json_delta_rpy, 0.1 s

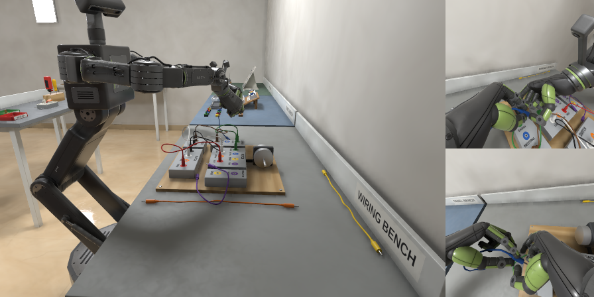R 559 37 167, -27 71 -66, 92 0 -38, 15, tips 17 26 107, 17 68 108, 6 43 72, -10 40 63, -22 40 57. L 563 49 187, -12 -71 -69, -96 25 -9, 2, tips 14 -37 124, 25 -54 126, 6 -53 125, -10 -41 57, -22 -41 52. Base. Camera 608 -1152 407, -6 94 -33, 100 7 0

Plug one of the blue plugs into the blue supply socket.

{"right": {"position": {"x": 0.9, "y": -4.3, "z": 2.3}, "ring": {"ring_x": 0.1, "ring_y": -0.2, "ring_z": 1.6}, "little": {"little_x": -0.3, "little_y": 0.0, "little_z": 1.3}}, "left": {"position": {"x": -0.3, "y": 0.0, "z": -0.3}, "rotation": {"roll": 0.3, "pitch": -0.1, "yaw": 0.1}, "grip": 0.00}}
